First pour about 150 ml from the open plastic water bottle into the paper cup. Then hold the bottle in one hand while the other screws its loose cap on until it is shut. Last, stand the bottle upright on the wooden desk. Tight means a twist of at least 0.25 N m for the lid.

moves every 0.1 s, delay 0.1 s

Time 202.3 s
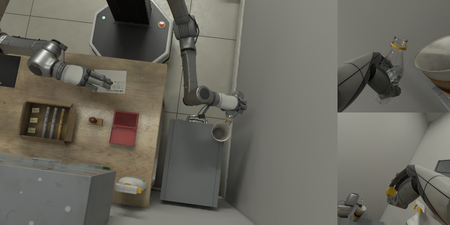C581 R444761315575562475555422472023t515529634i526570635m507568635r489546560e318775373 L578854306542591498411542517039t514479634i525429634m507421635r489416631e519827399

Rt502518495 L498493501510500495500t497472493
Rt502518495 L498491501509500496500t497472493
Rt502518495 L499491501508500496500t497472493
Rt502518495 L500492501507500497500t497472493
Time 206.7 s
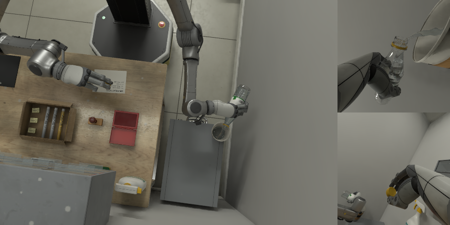C581 R444761315575562475555422472023t515529634i526570635m507568635r489546560e318775373 L579842308565565540424550542038t514479634i525429634m507421636r489416631e523820386

Rt502518495 L500497501501500499500t503469492
Rt502518495 L499497501t503469492
Rt502518495i499490497 Lt503469492
Rt502518495 Lt503469492
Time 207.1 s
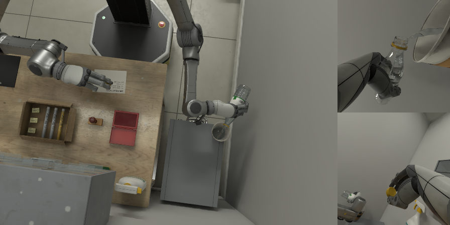C581 R444761315575562475555422472023t515529634i526570635m507568635r489546560e318775373 L579841308565564541424550542038t514479634i525429634m507421636r489416631e524820386

Rt502518495 Lt503469492
Rt502518495 Lt503469492
Rt502518495 Lt503469492
Rt502518495 Lt503469492
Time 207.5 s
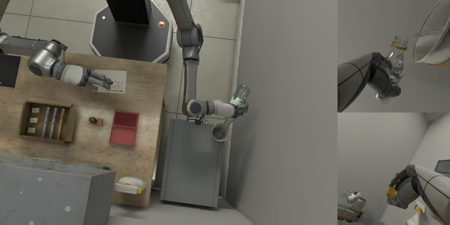C581 R444761315575562475555422472023t515529634i527569635m507568635r489546560e318775373 L579841308565564541424550542038t514479634i525429634m507421636r489416631e524820386

Rt502518495 Lt503469492
Rt502518495 Lt503469492
Rt502518495 Lt503469492
Rt502518495 Lt503469492
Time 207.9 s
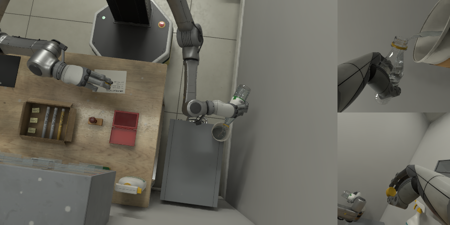C581 R444761315575562475555422472023t515529634i527569635m507568635r489546560e318775373 L579841308565564541424550542038t514479634i525429634m507421636r489416631e524820386

Rt502518495 Lt503469492
Rt502518495 Lt503469492
Rt502518495 Lt503469492
Rt502518495 Lt503469492
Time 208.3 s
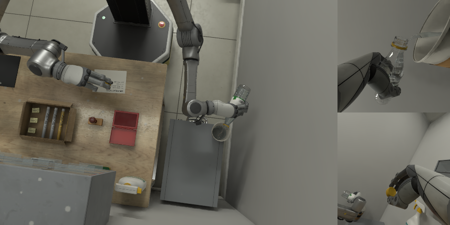C581 R444761315575562475555422472023t515529634i527569635m507568635r489546560e318775373 L579841308565564541424550542038t514479634i525429634m507421636r489416631e524820386

Rt502518495 Lt503469492
Rt502518495 Lt503469492
Lt503469492
Lt503469492
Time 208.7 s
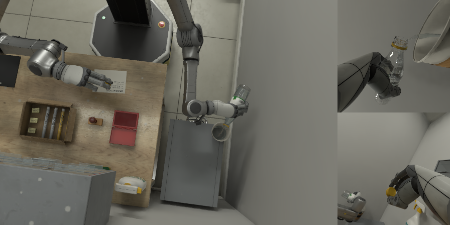C581 R444761315575562475555422472023t515529634i527569635m507568635r489546560e318775373 L579841308565564541424550542038t514479634i525429634m507421636r489416631e524820386

Lt503469492
Lt503469492
Lt503469492
Lt503469492
